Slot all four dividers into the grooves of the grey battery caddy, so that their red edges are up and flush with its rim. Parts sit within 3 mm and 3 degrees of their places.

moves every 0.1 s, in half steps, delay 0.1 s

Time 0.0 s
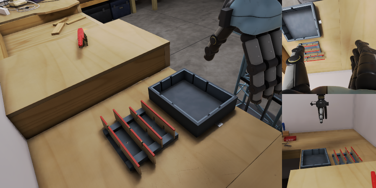C540 R548569346500600500541500409152t500408676i530590678m500590678r470590678e591442436

hold
Ri500503499r500503499
Ri500513494r500513494
Ri500520490r500520490
Ri500528482r500528482
Ri500522485r500522485
Ri500515489r500515489
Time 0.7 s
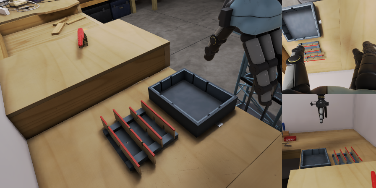C540 R548569346500600500541500409152t500407676i530617663m500590678r470617663e591442437

Ri500508494r500508494
hold
hold
R498500500t500504500m500497500
R496500500500502500500t500507500m500493500
R484500502500510500500t500510500m500490500
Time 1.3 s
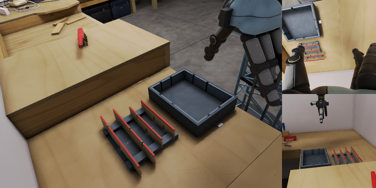C540 R548569346500600500540500409152t500411676i530623658m500587679r470623658e591442436

R470500504498518500500t500511500m500489500
R454500507498526500500t500510499m500490499
R440500509498534498500t500508499m500490499
R432500509498540498500t500506499m500489499
R426500509496542500500t500506500m500489500
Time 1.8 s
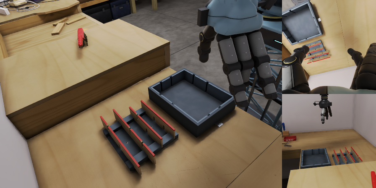C540 R536569348501600499517499401122t500425676i530623658m500570678r470623658e586443436

R428500509496542502500t500507500m500489500
R428498509496542502500t500508500m500489500
R428500509496542500500t500508500m500488500
R426500509496542500500t500509500m500488500
R426502511498542502500t500509500m500488500
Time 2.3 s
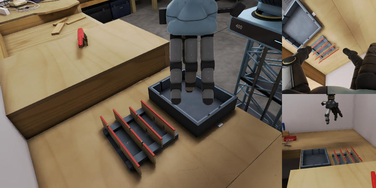C540 R517569350500600495480496402095t500434676i530623658m500553678r470623658e580446434

R428506509498542502500t500509500m500488500
R428520509498542502500t500509500m500488500
R428538509496542502500t500509500m500488500
R428562509496542504500t500509500m500488500
R428580509496542504500t500510500m500488500
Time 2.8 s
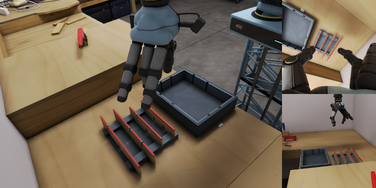C540 R499576352497600494445493417066t500446676i530623658m500536678r470623658e571452430

R428594509498540504500t500511500m500489500
R428598507498540504500t500512500m500489500
R438600505498536504500t500512500m500496500
R450598507498530504500t500512500m500496500
R466598505498520504500t500512500m500497500
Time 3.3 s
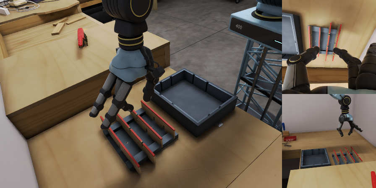C540 R482601354493600495421491439039t500461676i530623658m500524678r470623658e557465421

R480596502498510502500t500513500
R494586500500504502500t500513500
R498570502t500504499i500501499m500493498r500501499
R502548500t500512495i500498502m500479492r500498502
R502528500t500502500i500501499m500500501r500501499
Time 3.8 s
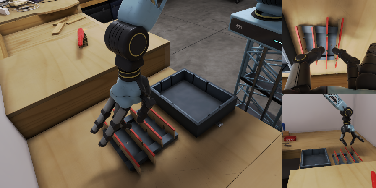C540 R480620354492600495418491443016t500475675i530623659m500514676r470623659e550474415

R500510500t500505499m500498500
Rt500499502i500503497m500512504r500503497
hold
Ri500503497r500503497
hold
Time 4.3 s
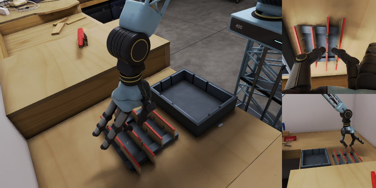C540 R480622354492600495418490443018t500478676i530622660m500519678r470622660e550475414

Ri500504496r500504496
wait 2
R498502502
R496508506
R490522514
R486536522
R482550526500498500500
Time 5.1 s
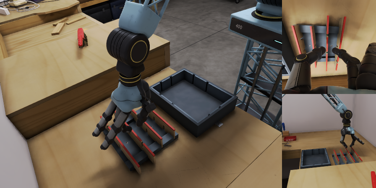C540 R478624356492600495418490443019t500478676i530622659m500520678r470622659e547477415

R482556526
R486554520
R492544512
R498528504
R500514502
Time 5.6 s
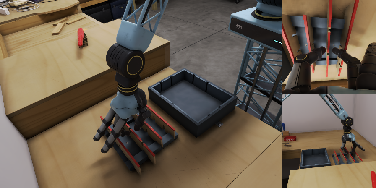C540 R475637361492600495419491442019t500478676i530622659m500520678r470622659e542483414

R500504500
hold
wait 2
Rt500502500i500503497m500499500r500503497
Rt500505500m500496500
hold
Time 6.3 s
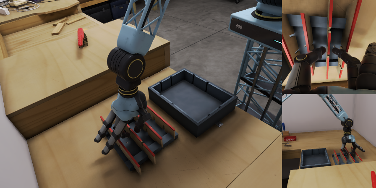C540 R475638361492600495419490442017t500479676i530621660m500519678r470621660e542484414

Rt500505500m500496500
Rt500505500m500496500
Rt500505500m500496500
Rt500505500m500496500
Rt500505500m500496500
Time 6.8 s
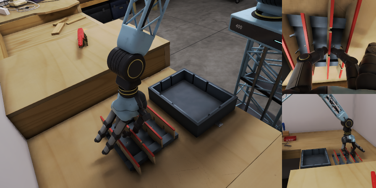C540 R475638361492600495419490442004t500486676i530621660m500514678r470621660e542484414

Rt500499500m500499500
Rt500510495i500501499m500483492r500501499
Rt500521489i500498502m500468482r500498502
Rt500528484i500494505m500459474r500494505
Ri500493506m500461475r500493506
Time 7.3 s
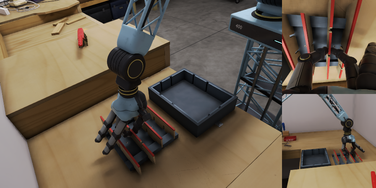C540 R475638361492600495419490442000t500488675i530619662m500511677r470619662e541484414

R500494500t500527485i500492506m500461475r500492506
R500482500i500493505r500493505
R500458500
R500434500
R500414502
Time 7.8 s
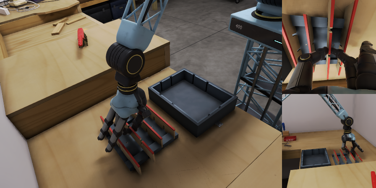C540 R475631361492600495419490442000t500489675i530607671m500511677r470607671e544479416

R500410502i500501499r500501499
R502422502500502500500
R506444504500508498500
R514470512500520498500e520478510
R522488520500534500500
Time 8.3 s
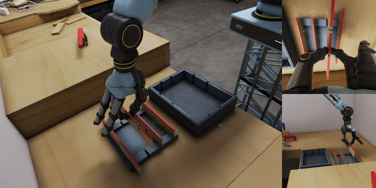C540 R476614362492600495415490448000t500489675i530603674m500511677r470603674e551470420

R536498527500552500500
R547500533500564500500
R553500537500572500500
R553498541500576500500
R555498541502578500500
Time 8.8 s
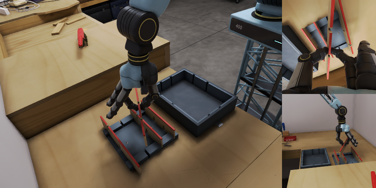C540 R487614370490599500401490500000t500489675i530603674m500511677r470603674e563463415

R553500541502578500500
R553500541502576500500
R553500541500576500500
R555500541500576500500
R553500541502578498500
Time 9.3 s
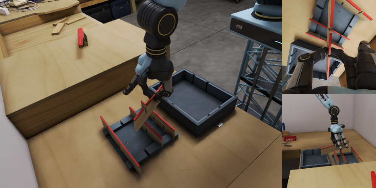C540 R501614381492599506423490563000t500489675i530603674m500511677r470603674e576458409

R551500541502576498500
R553500541502576498500
R553500541502576500500
R551500541502578500500
R551500541502576498500
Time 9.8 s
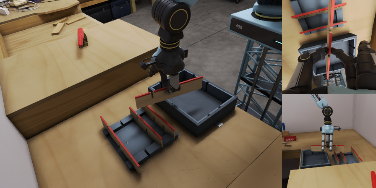C540 R514614391498599511479489597000t500489675i530603674m500511677r470603674e585455406

R553500543500576498500
R553500543500576498500
R553500543502576498500
R551500543502576498500
R551500541500576498500
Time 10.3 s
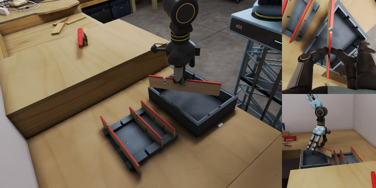C540 R527614402506599510545489589000t500489675i530603674m500511677r470603674e592453405

R547502539500570498500e512488512
R541508535500560498500
R528516526502542498500
R520520516502526500500
R510516506500512500500
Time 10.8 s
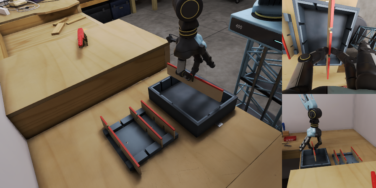C540 R537617410510599506580488559000t500489675i530603674m500511677r470603674e594451406

R502510502
R500504502500500498500
hold
hold
hold
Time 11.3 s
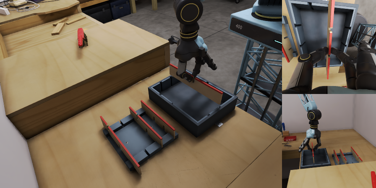C540 R537618410511599506581488558000t500489675i530603674m500511677r470603674e593452406

hold
R500502500
R502506502
R502510504500502500500
R502512502
R502512502
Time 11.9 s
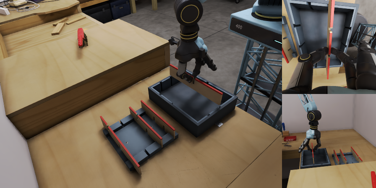C540 R537620410511599506581488557000t500489675i530603674m500511677r470603674e591453405

R502512500
R500512502
R500510500
R500510500
R500510500
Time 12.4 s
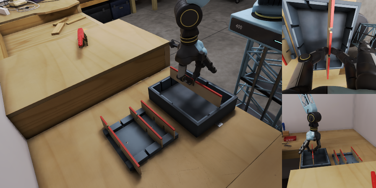C540 R538623410511599506581488557000t500489675i530603674m500511677r470603674e589455404

R500510500
R500508500
hold
hold
hold
R500508500
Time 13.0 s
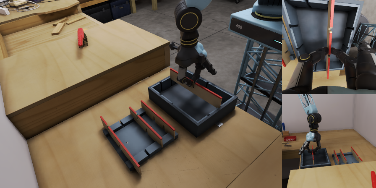C540 R538625410511599506581488557000t500489675i530603674m500511677r470603674e588455403

R498516500502500496500
R498524500506500492500
R498524498508500490500
R498524498508500490500
R498524500508500490500
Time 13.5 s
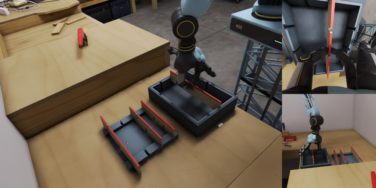C540 R537630410517598510580480556000t500489675i530603674m500511677r470603674e583462397

R498526500508500488500
R500526500508500488500
R500524500
R502520500
R502516500
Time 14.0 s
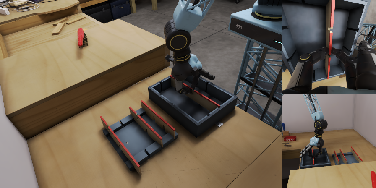C540 R537636410523596515579472555000t500489674i530603674m500511677r470603674e578469390

R500512502
hold
R500502502
hold
hold
Rt500513494i500503498m500478489r500503498
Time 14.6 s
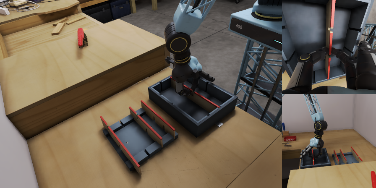C540 R537637410523596514579472555000t500489674i530603674m500511677r470603674e577470390

Rt500501500i500501500m500499500r500501500
R500500502500500502500t500499500m500500501
R500496502m500499500
R502476502t500499500m500499499
R500452502t500498500m500500499
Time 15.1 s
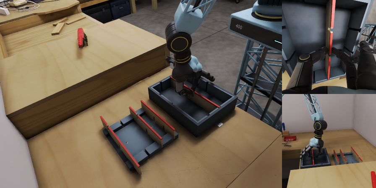C540 R537635410523596515579473555003t500487675i530603673m500514678r470603673e579468391

R498432498t500494500i500504497m500504499r500504497
R492430494t500491500i500513491m500506500r500513491
R474450480498500502500t500493501i500517488r500517488
R451472467498498504500m500504501
R423490447496500506500t500498501i500510492r500510492
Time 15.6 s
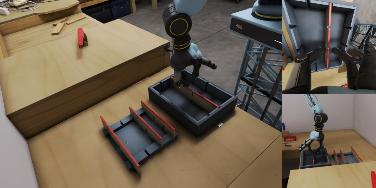C540 R532622407521597513579475556016t500479675i530618663m500519678r470618663e586461395

R403496433496500506500i500506495r500506495
R393500426494500508500i500504496r500504496
R389500424494500510500
R389500424494500510500i500502498r500502498
R389500424494500510500
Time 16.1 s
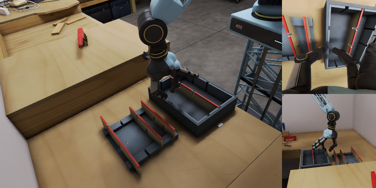C540 R506621389515598510580482557018t500478676i530621661m500520678r470621661e578472388

R393502428492500510500i500503497r500503497
R405502433492500510500i500505496r500505496
R427506451494500508500
R451510467496498506500
R476510482
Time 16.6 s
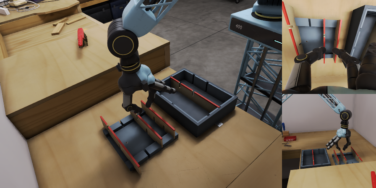C540 R485623374509599506581489558018t500478676i530623658m500520678r470623658e569482383

R492504492498500504500
R498502500i500502498r500502498
hold
hold
hold
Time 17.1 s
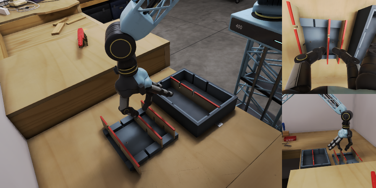C540 R484623373508600506581491558018t500478676i530623659m500520678r470623659e568483383

hold
R502506500
R504514498
R506532498
R506548498
R504558500
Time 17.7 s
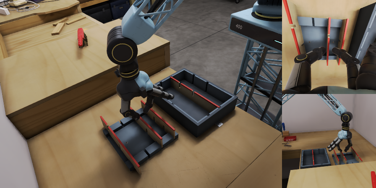C540 R485629373508600506581491558018t500478676i530623659m500520678r470623659e567486381

R502556500
R500542500
R500524500
hold
hold
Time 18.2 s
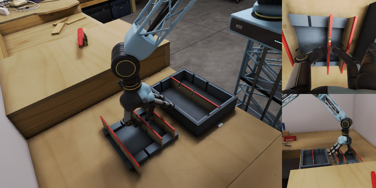C540 R485638373508600506581490558018t500478676i530623659m500520678r470623659e564491379

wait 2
Rt500504500i500502498m500496500r500502498
Rt500505500m500495500
Rt500505500m500495500
Rt500505500m500495500
Rt500505500m500495500
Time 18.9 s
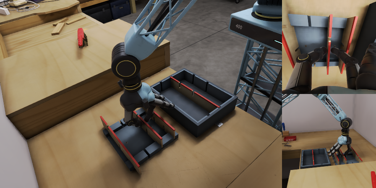C540 R485638373508600506581491558008t500483676i530622659m500515678r470622659e564490380

Rt500505500m500495500
Rt500505500m500495500
Rt500505498i500502498m500492497r500502498
Rt500515493i500499501m500475487r500499501
Rt500525486i500495504m500461475r500495504
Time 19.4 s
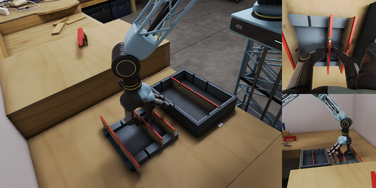C540 R485638373508600506581491558001t500487676i530621660m500511678r470621660e564490380

R500498500t500527484i500492506m500458472r500492506
R500492500t500528484i500491507m500458472r500491507
R500474500t500527485i500492506r500492506
R500450500i500492505r500492505
R500428500i500494504r500494504
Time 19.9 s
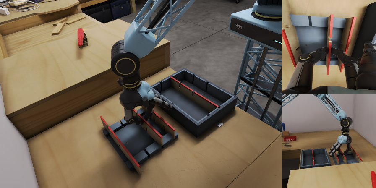C540 R485633373507600506581491558000t500489675i530610669m500511678r470610669e566488380

R500414500i500495503r500495503
R502418502i500494503r500494503
R504434506500496498500
R516458510500486498500
R530480520500472498500i500495502r500495502
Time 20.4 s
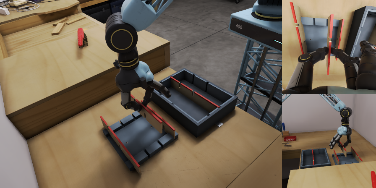C540 R486616374508600506579491561000t500489675i530601673m500511678r470601673e572477385

R552494529502454500500i500495503r500495503
R571500541502438500500i500494502m500457472r500494502
R583500549502428498500
R587498553502424498500
R589500555502424498500
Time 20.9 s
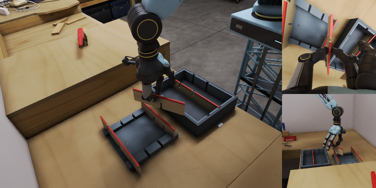C540 R503615384504599509537490592000t500489675i530594676m500511678r470594676e581464394

R589500553502422498500
R589500555504422498500
R589498555504422500500
R587502551504426500500
R579504547502432500500
